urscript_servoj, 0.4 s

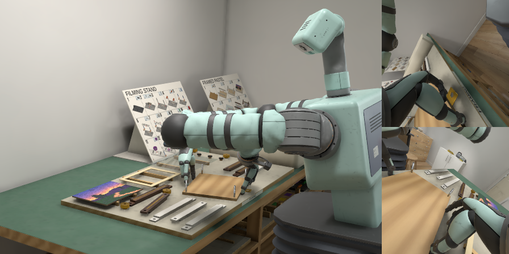R joints 82 32 -63 64 139 -91 -27, 535 -26 28, -23 -5 -97, -17 99 -1, 44, tips 7 -1 104, 16 82 105, 5 29 78. L joints 92 34 -88 125 61 -65 55, 357 -72 26, 23 5 -97, -12 99 2, 44, tips 16 2 104, 16 -26 74, 2 -82 105. Torso joints 176. Base. Camera -310 1445 560, 49 -85 -20, -86 -51 4
servoj([1.4257, 0.5664, -1.1003, 1.1170, 2.4239, -1.5909, -0.4795]) # right
rq_move(116) # right
set_thumb([0.007, -0.001, 0.104]) # right
set_index([0.016, 0.082, 0.105]) # right
set_middle([0.005, 0.029, 0.078]) # right
servoj([1.6126, 0.5914, -1.5331, 2.1846, 1.0711, -1.1383, 0.9592]) # left
rq_move(117) # left
set_thumb([0.016, 0.002, 0.104]) # left
set_index([0.016, -0.026, 0.074]) # left
set_middle([0.002, -0.082, 0.105]) # left
set_torso([0.176])
set_base([0.000, 0.000, 0.0000])

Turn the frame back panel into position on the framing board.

servoj([1.4273, 0.5827, -1.1037, 1.1542, 2.4306, -1.5916, -0.4494]) # right
rq_move(122) # right
set_thumb([0.024, 0.000, 0.104]) # right
set_index([0.024, 0.080, 0.105]) # right
set_middle([0.005, 0.029, 0.079]) # right
servoj([1.6284, 0.6086, -1.5283, 2.1792, 1.0867, -1.1259, 0.9256]) # left
rq_move(123) # left
set_thumb([-0.005, 0.002, 0.100]) # left
set_middle([-0.004, -0.077, 0.105]) # left
set_base([0.000, 0.000, 0.0002])
